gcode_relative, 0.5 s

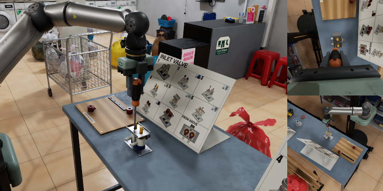R -165 -493 229, 1 0 -100, 0 -100 0, 32. Base. Camera -825 -73 582, 74 -51 -43, -56 -83 3

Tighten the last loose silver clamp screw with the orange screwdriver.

G91 G1 X0.0 Y0.4 Z-0.4 A0.0 B0.0 C63.3 S26.1
